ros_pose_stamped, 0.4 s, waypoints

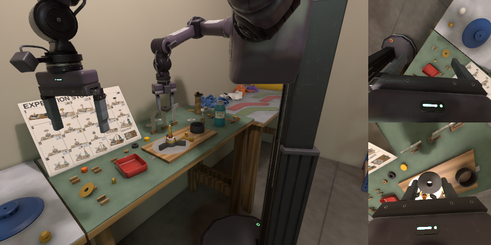R 440 -169 165, 0 -1 -100, -77 -64 0, 57. L 467 367 281, 0 0 -100, 100 1 0, 110. Base. Camera 150 704 434, 20 -91 -36, -98 -21 -4
right_pose: {position: {x: 0.4399, y: -0.1687, z: 0.1645}, orientation: {x: 0.906, y: -0.423, z: 0.003, w: 0.002}}
right_gripper: {position: 0.0568}
left_pose: {position: {x: 0.4674, y: 0.3670, z: 0.2806}, orientation: {x: -0.704, y: -0.710, z: 0.001, w: 0.001}}
left_gripper: {position: 0.1100}
base: {forward: 0.0000, left: 0.0000, turn_left: 0.000}

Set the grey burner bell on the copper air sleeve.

right_pose: {position: {x: 0.3878, y: -0.0517, z: 0.1411}, orientation: {x: 0.906, y: -0.422, z: 0.001, w: -0.001}}
right_gripper: {position: 0.0471}
left_pose: {position: {x: 0.4677, y: 0.3680, z: 0.2803}, orientation: {x: -0.704, y: -0.710, z: 0.001, w: 0.001}}
